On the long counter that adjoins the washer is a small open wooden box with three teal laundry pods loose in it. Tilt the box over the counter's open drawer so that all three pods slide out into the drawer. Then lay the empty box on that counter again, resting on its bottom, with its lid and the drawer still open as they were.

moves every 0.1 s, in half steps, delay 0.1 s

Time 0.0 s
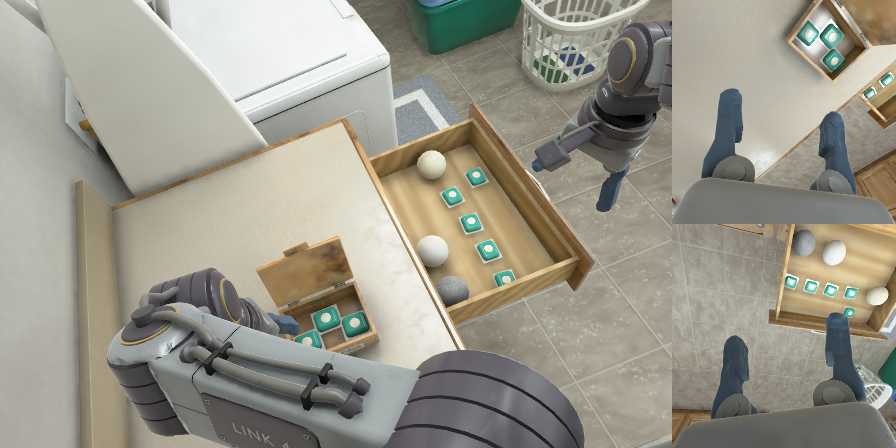C556 R552623337484599500430489570072e609565302 L457628291500599510572493569072e507560256

hold
Le497496492
Le491488477
Le485482463
Le483480458
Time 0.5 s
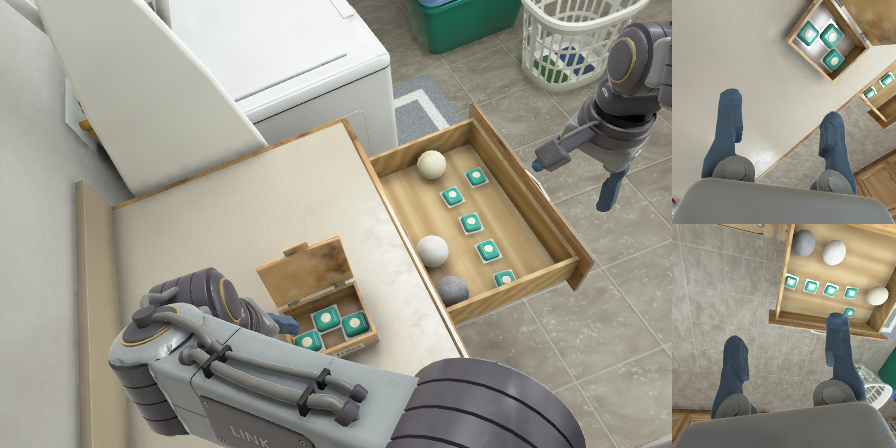C556 R552623337484599500430489570072e609565301 L457628292500599510572493569072e506558253

hold
hold
hold
hold
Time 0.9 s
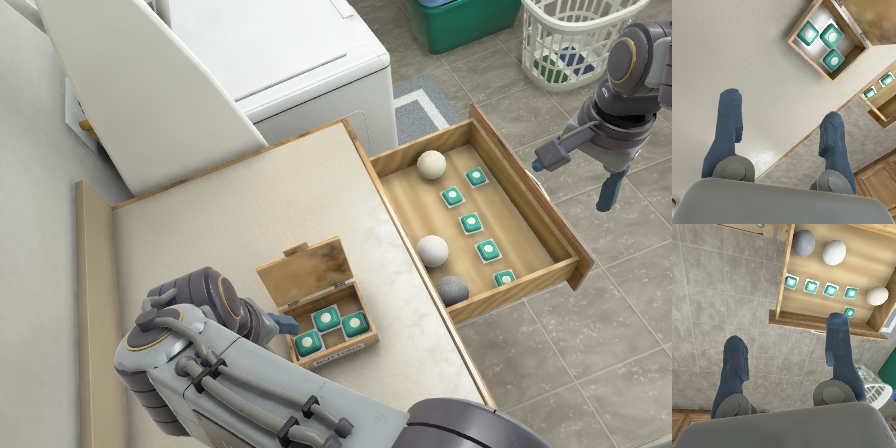C556 R552623337484599500430489570072e609565301 L457628291500599510572493569072e504557249

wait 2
B501497505
B504492514
B507487524
B510481533
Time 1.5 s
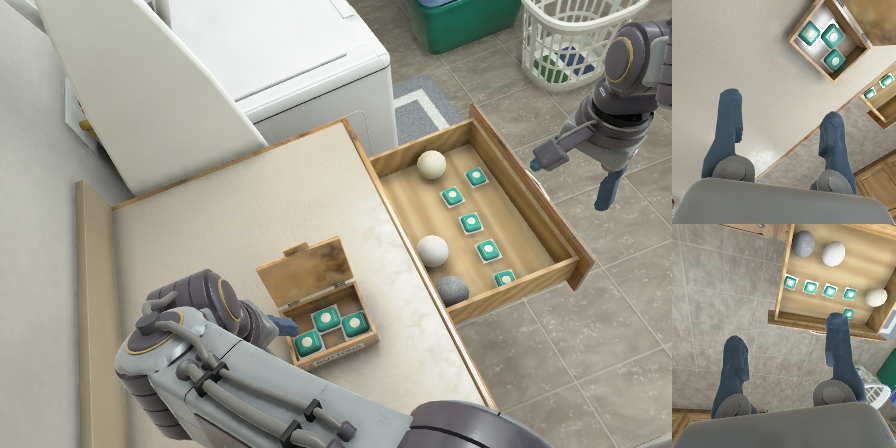C556 R551623340484599499427489568072e609565306 L457628290500599510570493571072e506557250

B512476542
B515472551
B518468559
B520464565
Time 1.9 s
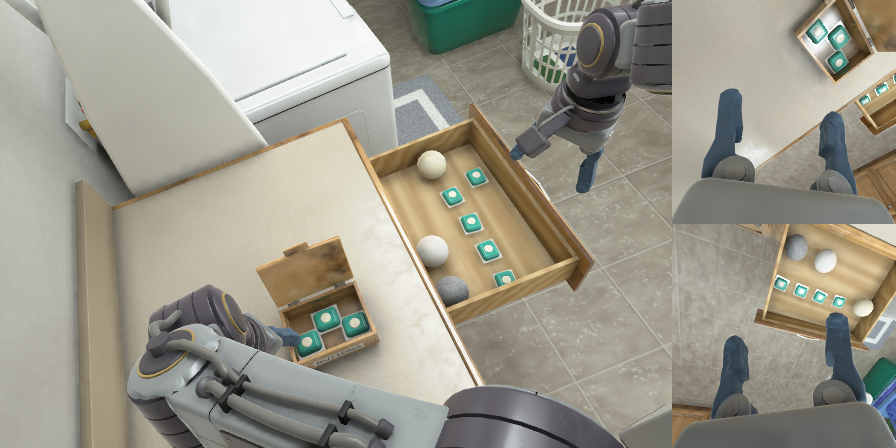C556 R544623347484599497418489556072e606565322 L458628284498599510559493581072e513557252

B521461571
B523459575
B524457578
B525456581
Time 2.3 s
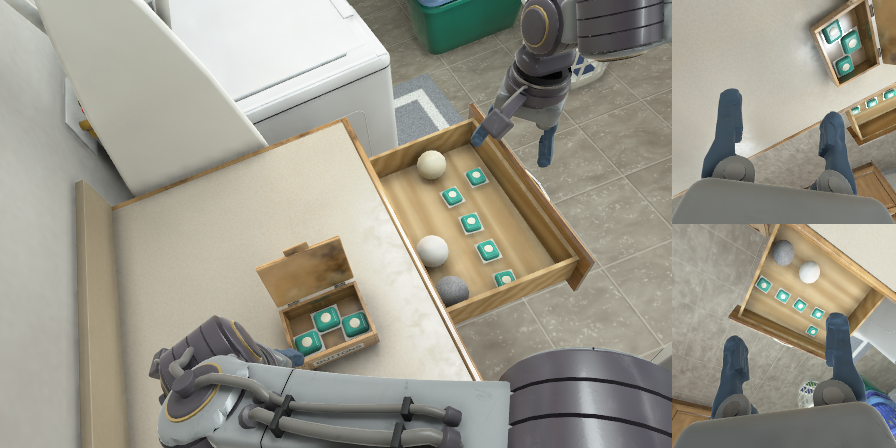C556 R534623356485599494409489540072e598565346 L462628278496599510542493590072e523557257

B525456582
B525456581
B525457579
B524458577
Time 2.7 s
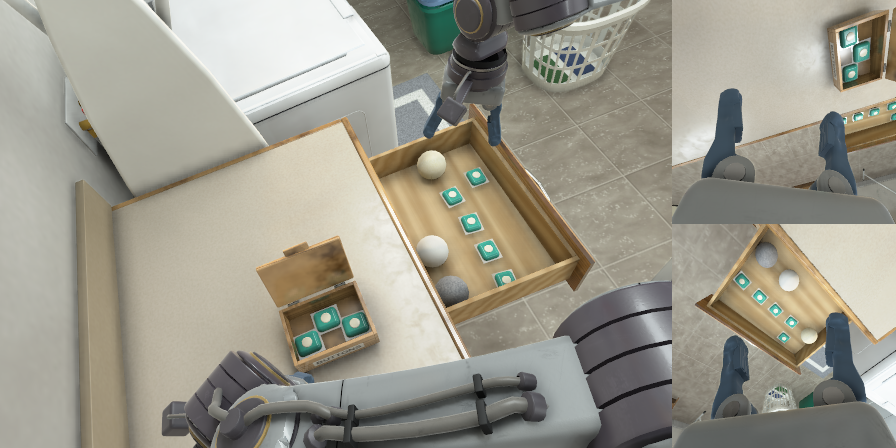C556 R517623365488599490402489513072e584565370 L469628270494599508516493598072e532556265

B522460573
B520463567
B518467561
B516470554
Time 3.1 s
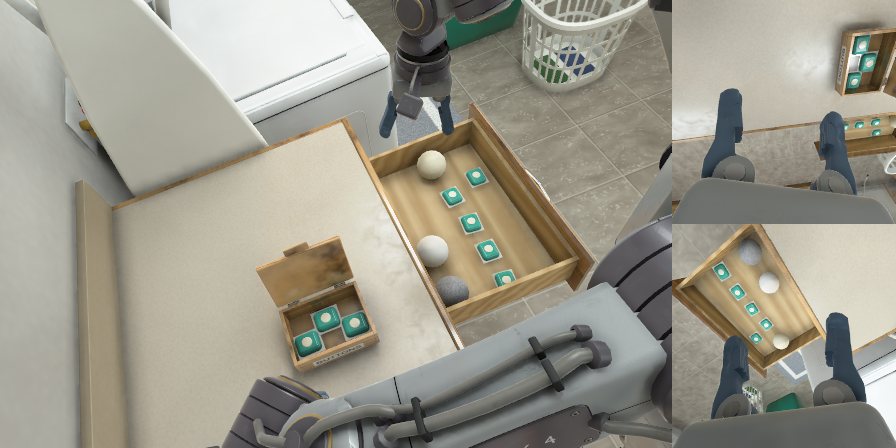C556 R505623368490599488401489495072e567565387 L474628266493599507498493600072e538557274

B514474546
B511479537
B508485528
B505490518
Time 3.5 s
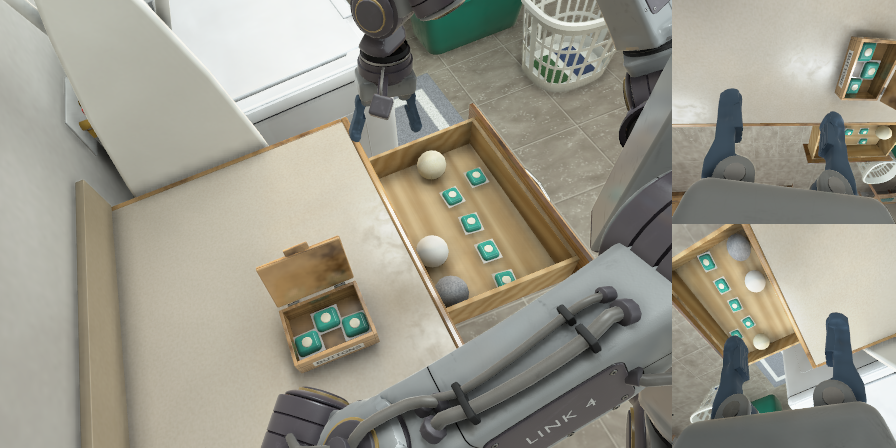C556 R495623369491599487402489482072e556565395 L479628264492599506485493599072e541557279

B502496508
hold
hold
hold
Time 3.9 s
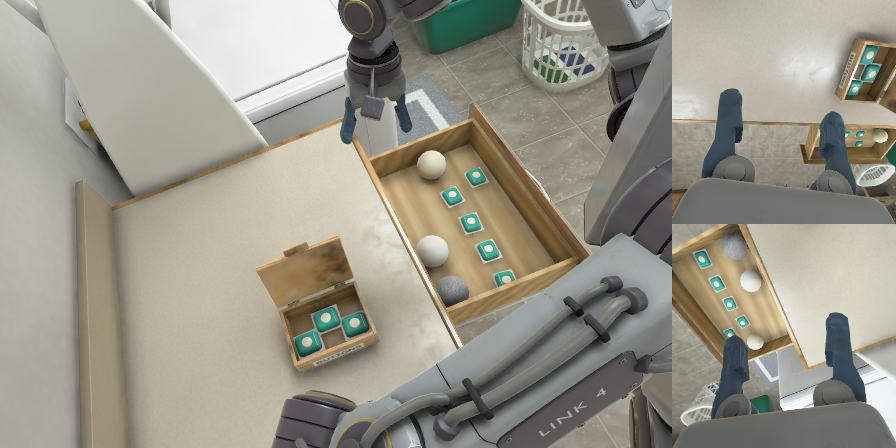C556 R494623368491599486403489480072e555565396 L479628263492599506483493598072e541557280

hold
hold
R498504484496506501460
R495508468492514503460
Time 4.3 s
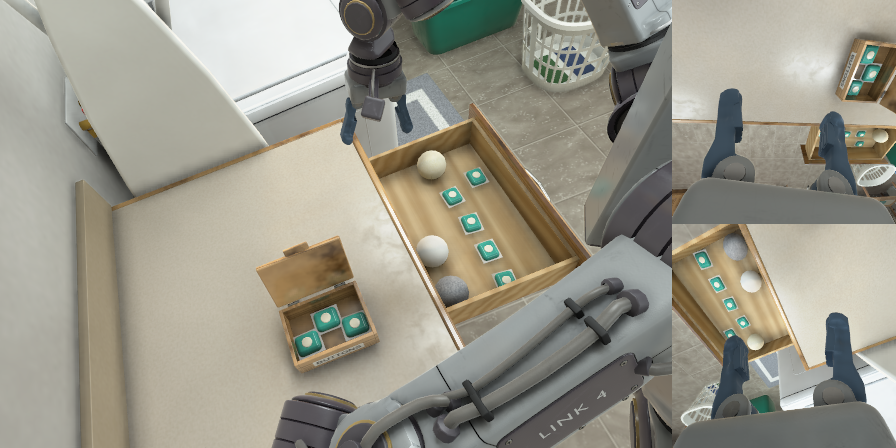C556 R494623368491599486403489481072e555565396 L479628263492599506483493598072e541557280

R492514445486526506460
R489520428480534506460
R486524417477540506467
R483530408476542507500
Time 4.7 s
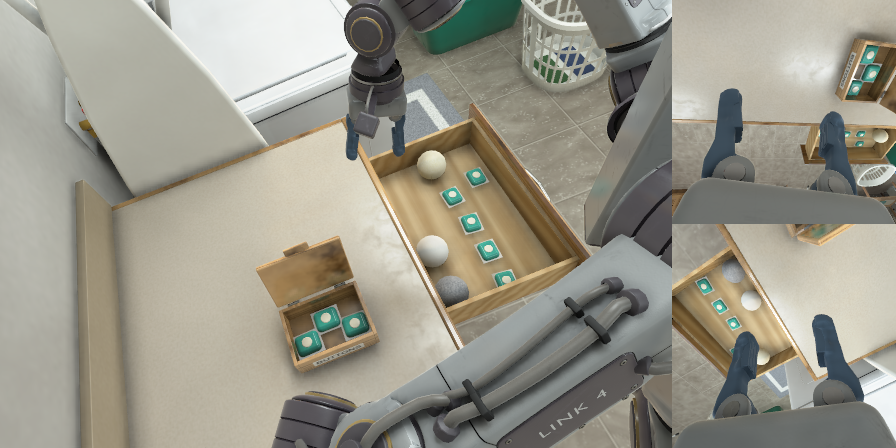C556 R492627356485597479401484501037e552569398 L479628263492599506483493598072e541557280

R481534405475544509500
R479536404473546510500
R478540405473546510500
R475542408473546510500
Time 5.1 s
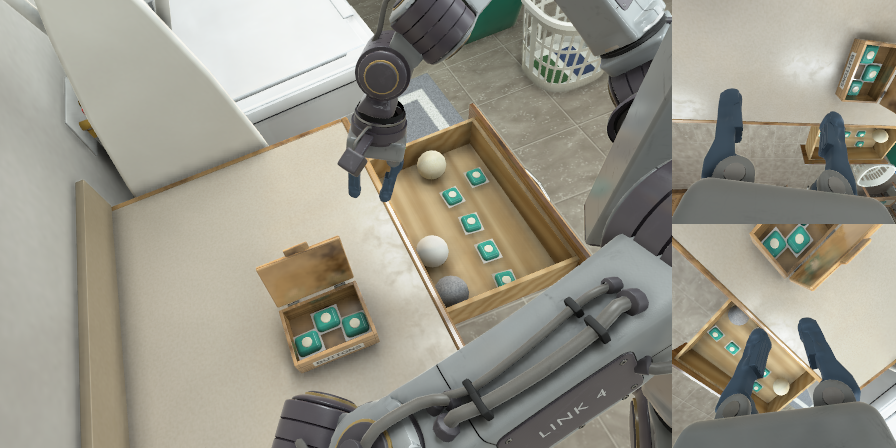C556 R488633342474592472405481527026e546573398 L479628263492599506483493598072e541557280

R474546413473546510500
R474548415473546510500
R471550418473546510500
R469552423473546510500
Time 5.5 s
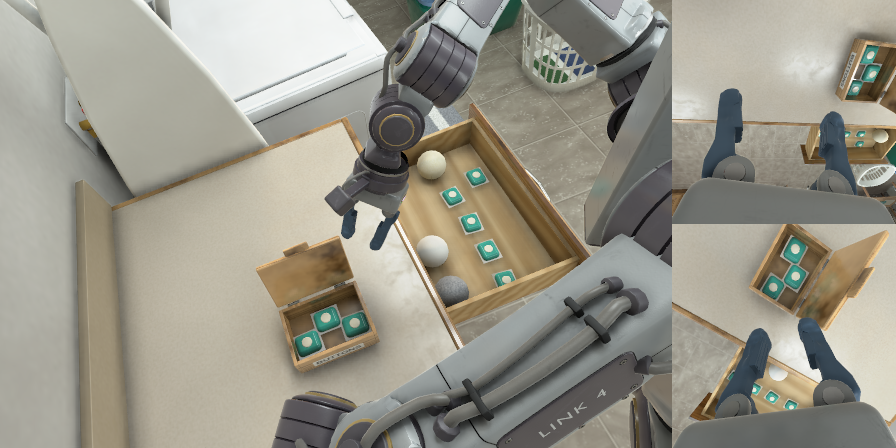C556 R484640329462586468416482552026e539579394 L479628263492599506483493598072e541557280

R468556427473546510500
R468556430475548512500
R468558435475548512500
R468560441475548512500
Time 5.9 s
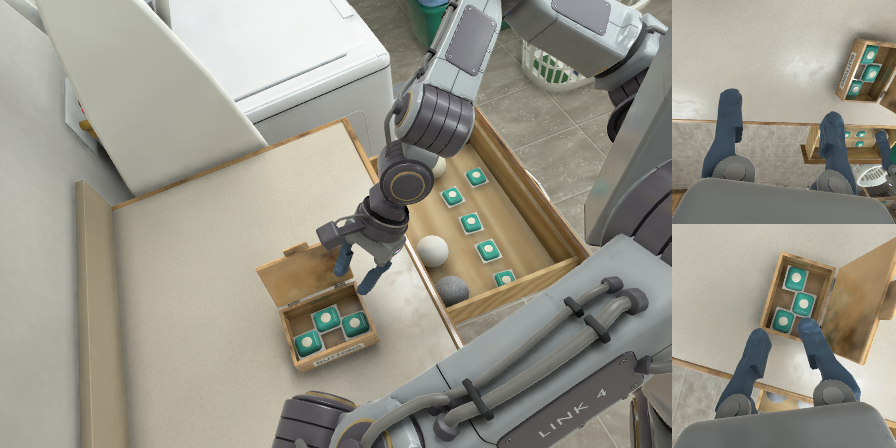C556 R479648319450580468431486571026e532585386 L479628263492599505483493598072e541557280

R467562448475546512500
R467562454475546512500
R468560461476544513500
R471556466478540512500
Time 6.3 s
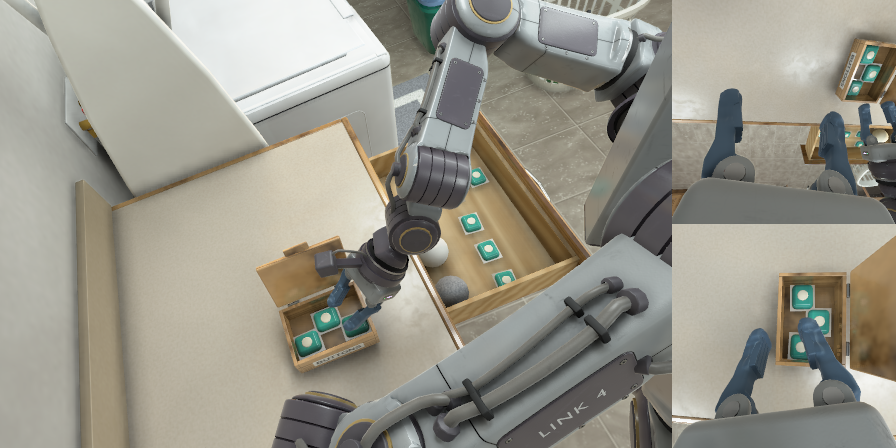C556 R474658311438573471452493587026e526593377 L479628263492599505483493598072e541557280

R477548475482534510500e480554458
R481540482486528509500e484552470
hold
R493514496496510504500
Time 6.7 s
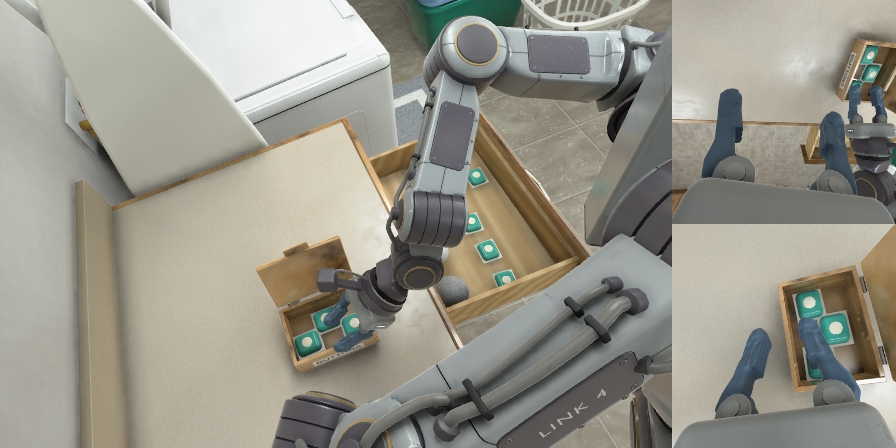C556 R470664308430567476467500594026e523600371 L479628263492599506483493598072e541557280

hold
hold
hold
hold
R499520499e496522504
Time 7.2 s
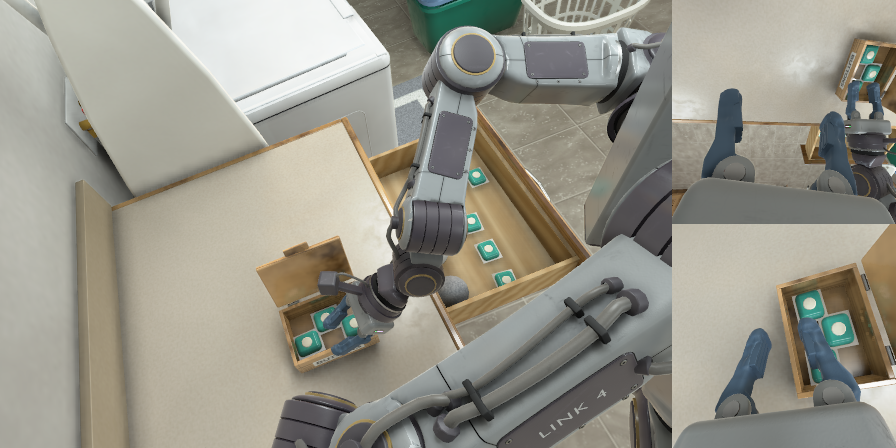C556 R470665308429567477468500595026e523601371 L479628263492599506483493598072e541557280

R496542496500498500500e492544506
R496564493500496500500
R496574493
R499570496
